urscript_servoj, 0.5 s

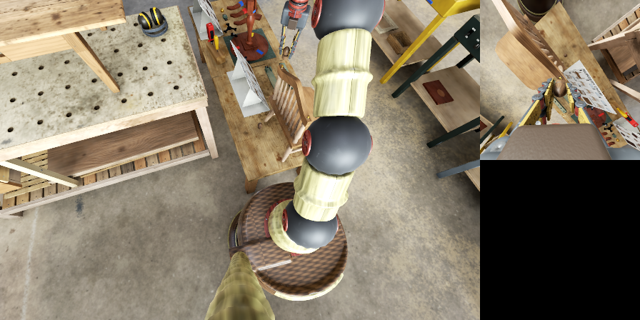R joints 15 33 19 63 0 65 -165, 726 -190 573, 0 0 -100, 51 86 0, 27. Torso joints 330. Base. Camera 35 176 1236, 35 -8 -93, -23 -97 0
servoj([0.2683, 0.5750, 0.3389, 1.0960, 0.0015, 1.1308, -2.8810])
rq_move(202)
set_torso([0.330])
set_base([0.000, 0.000, 0.0000])

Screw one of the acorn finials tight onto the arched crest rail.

servoj([0.2665, 0.5987, 0.3747, 1.1140, 0.0017, 1.0525, -2.8795])
rq_move(255)
